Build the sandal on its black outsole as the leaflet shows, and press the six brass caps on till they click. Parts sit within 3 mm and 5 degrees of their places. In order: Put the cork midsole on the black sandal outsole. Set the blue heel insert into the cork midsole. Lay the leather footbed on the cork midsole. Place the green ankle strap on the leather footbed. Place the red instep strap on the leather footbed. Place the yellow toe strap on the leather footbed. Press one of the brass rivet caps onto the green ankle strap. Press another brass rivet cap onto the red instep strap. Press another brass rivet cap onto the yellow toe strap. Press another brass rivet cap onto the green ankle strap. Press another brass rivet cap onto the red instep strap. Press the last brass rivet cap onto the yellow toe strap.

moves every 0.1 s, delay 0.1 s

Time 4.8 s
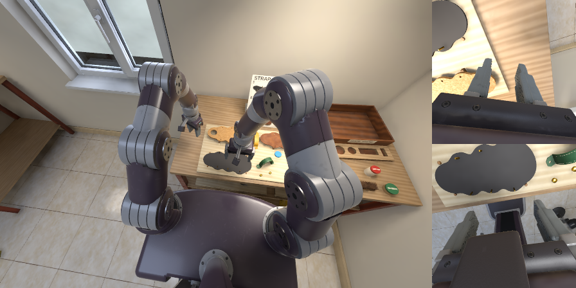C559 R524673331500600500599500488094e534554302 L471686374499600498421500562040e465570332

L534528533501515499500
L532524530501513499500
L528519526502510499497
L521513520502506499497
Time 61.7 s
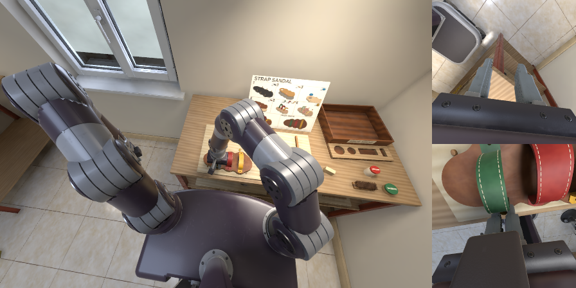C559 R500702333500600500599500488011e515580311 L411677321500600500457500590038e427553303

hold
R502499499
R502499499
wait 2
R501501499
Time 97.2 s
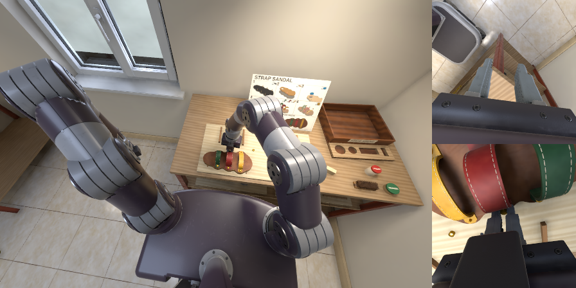C559 R518702356500600499402500521011e530586321 L411675321500600500457500590038e427552303

hold
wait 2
R501502499
R501504499
R501505499
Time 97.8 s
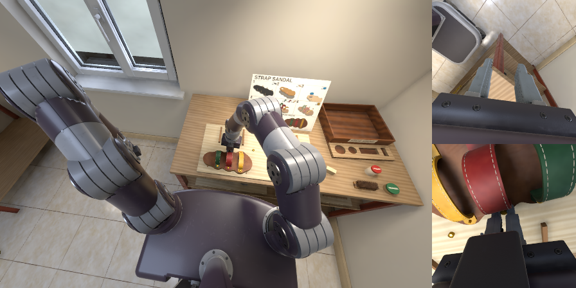C559 R517702356500600499402500521011e530587322 L411675321500600500457500590038e427552303

R500507499
hold
R500506498
R500503498
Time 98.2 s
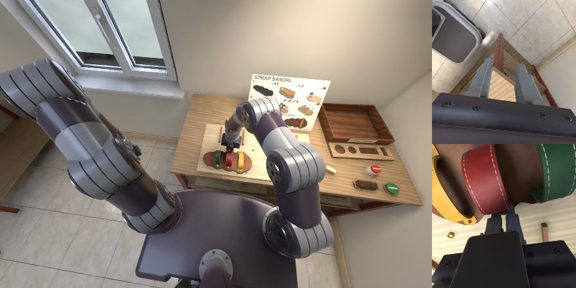C559 R517703357500600499402500521011e529587322 L410675322500600500457500590038e426552304

R500501498
R500498498
R500496498
hold
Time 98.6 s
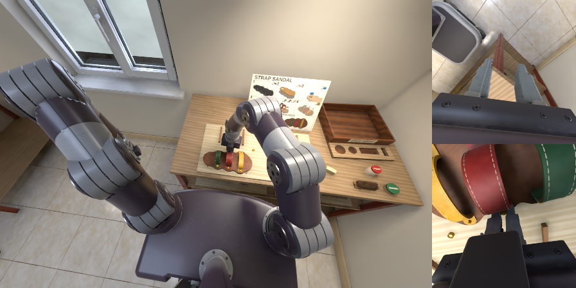C559 R518703356500600499402500521011e530587321 L411675321500600500457500590038e426552303

R500497499
hold
hold
R500500499
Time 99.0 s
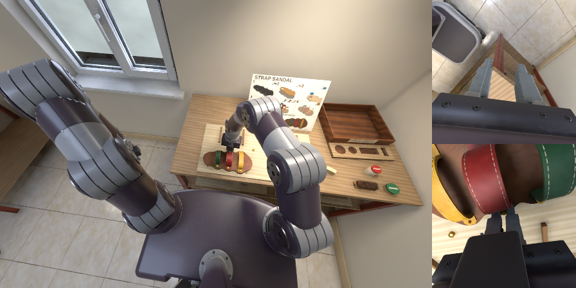C559 R517702356500600499402500521011e530586321 L411675321500600500457500590038e426551303

R500501499500500500513
R500501499
hold
hold
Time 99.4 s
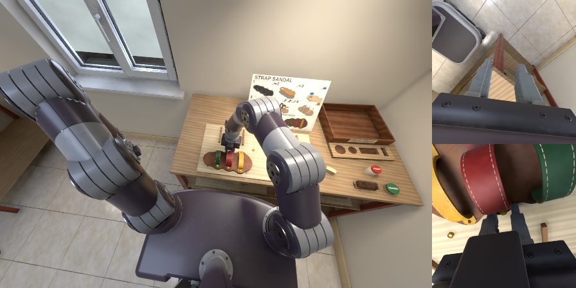C559 R517703356500600499402501521024e530587321 L411675321500600500457500590038e427552303

hold
hold
R506491503500501500500
R514483508500502500500
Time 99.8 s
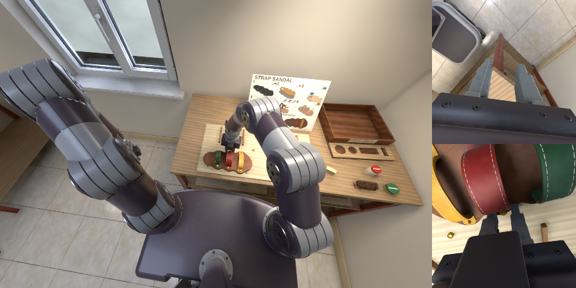C559 R518703356500600499402501521024e530587321 L411675321500600500457500590038e427552303

R528483510500506500500
R541489510500509500500
R549494508500511500500
R551497504500511499500
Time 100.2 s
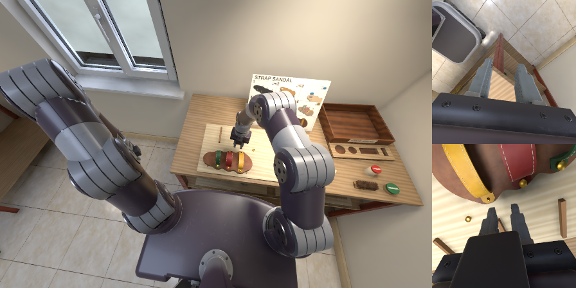C559 R532696361500600499405500531024e538583322 L411675321500600500457500590038e427552303

R545501501501510499500
R537505499501508499500
R527508499500505499500
R518508500
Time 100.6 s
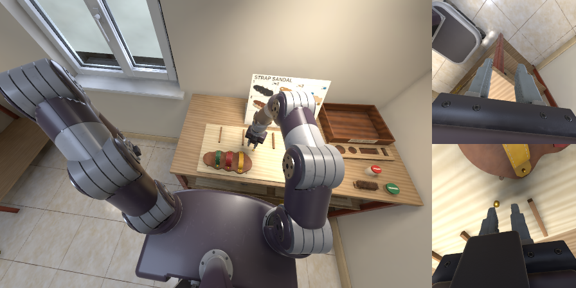C559 R550698363500600499410500544024e550583323 L410675321500600500457500590038e426552303

R509505500
hold
hold
hold
